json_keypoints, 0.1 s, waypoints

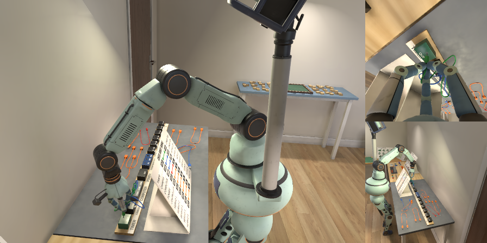R 460 210 95, -16 -14 -98, 47 -88 4, 2, tips 0 -8 147, 9 5 147, -8 5 147. Base. Camera 190 1021 843, 6 -91 -41, -100 -8 4
{"arm": {"points": [479.4, 226.1, 212.1, 454.5, 219.5, 94.4, 465.0, 200.0, 95.4], "thumb": [0.0, -8.3, 146.7], "index": [8.6, 4.7, 147.2], "middle": [-7.9, 4.7, 146.5]}, "base": [0.0, 0.0, 0.000]}

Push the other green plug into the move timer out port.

{"arm": {"points": [478.0, 226.2, 211.2, 454.2, 218.7, 93.4, 463.7, 201.1, 94.3], "thumb": [0.0, -3.1, 143.8], "index": [4.7, 0.8, 144.8], "middle": [-4.1, 1.2, 144.1]}, "base": [-0.3, 0.4, 0.000]}
